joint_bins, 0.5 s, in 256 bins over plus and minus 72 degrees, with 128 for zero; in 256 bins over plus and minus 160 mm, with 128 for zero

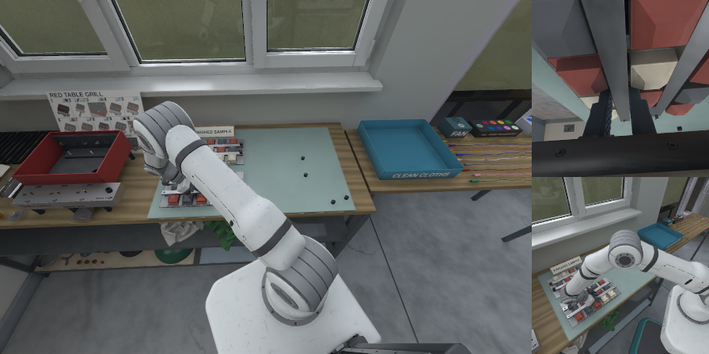R joints -23 61 85 -28 69 -24, 563 102 46, -27 -59 -76, 91 -41 0, 18. Torso joints 549. Base. Head -27 52. Camera -9 116 793, 55 -28 -79, -46 -89 0

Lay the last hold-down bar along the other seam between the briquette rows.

128 129 127 128 129 128 75 128 128 128 128 128 128
